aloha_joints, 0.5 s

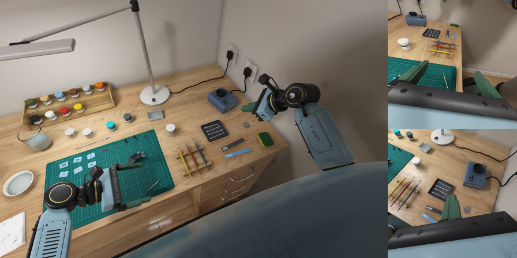R joints -5 28 18 108 -128 72 -48, 439 -393 175, 62 27 -73, 58 -79 20, 0. L joints 0 8 -10 91 73 -81 91, 349 41 101, 1 -91 -42, -100 2 -6, 110. Torso joints 365. Camera 89 -30 659, 56 -24 -80, -40 -92 0
[0.008, 0.135, -0.168, 1.596, 1.268, -1.409, 1.587, 1.00, -0.085, 0.497, 0.313, 1.884, -2.241, 1.255, -0.831, 0.00, 0.365]

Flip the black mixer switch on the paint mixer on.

[0.009, 0.135, -0.168, 1.597, 1.268, -1.410, 1.588, 1.00, 0.448, 0.513, -0.097, 1.372, -2.602, 1.330, -0.749, 0.00, 0.364]
